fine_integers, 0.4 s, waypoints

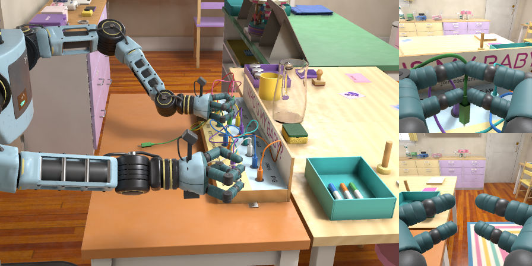R 642 -459 225, 100 0 0, 0 -100 1, 19, tips 19 -18 109, 19 18 109, -19 18 109, -19 -18 109. L 721 92 134, 98 -20 -1, -20 -98 0, 0, tips 19 6 108, 19 -7 109, -19 -8 109, -19 8 109. Base. Camera 461 -1283 696, 9 90 -42, 100 -9 2
64248,-45883,22546,22149,18,22193,1897,1859,-1760,10945,1857,1756,10903,-1857,1783,10907,-1857,-1787,10907,72064,9220,13444,21200,-2185,21082,0,1857,593,10827,1857,-661,10865,-1857,-831,10860,-1857,788,10856,0,0,0

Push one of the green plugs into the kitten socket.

64248,-45883,22543,22150,22,22190,1872,1859,-1757,10951,1857,1742,10894,-1857,1804,10911,-1857,-1861,10937,71938,9333,11757,21203,-2185,21067,4,1857,6,10387,1857,287,10095,-1857,113,10147,-1857,-167,10132,-1,2,2
